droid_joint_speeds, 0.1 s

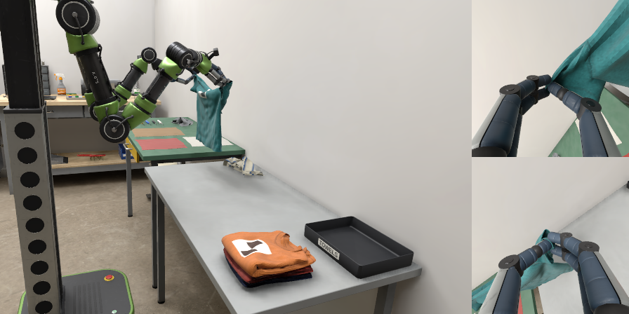R joints 10 10 136 48 -72 112, 608 -205 1282, 83 5 -56, -27 -83 -48, 0, tips 0 -6 143, 12 5 145, -12 6 145. L joints 0 6 139 9 -98 13, 604 210 1279, 100 1 -7, -7 -26 -96, 0, tips 0 5 143, 12 -7 145, -12 -7 145. Torso joints 733. Base. Camera 61 -1566 1372, 40 88 -27, 92 -40 5

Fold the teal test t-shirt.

[0.05, -0.01, 0.00, 0.05, -0.01, -0.02, 1.00, 0.000, 0.000, 0.000, 0.000, 0.000, 0.000, 0.000, 0.000, 0.000, -0.03, 0.00, 0.00, -0.03, 0.00, 0.01, 1.00, 0.000, 0.000, 0.000, 0.000, 0.000, 0.000, 0.000, 0.000, 0.000, 0.000, 0.000, -0.145, 0.01]
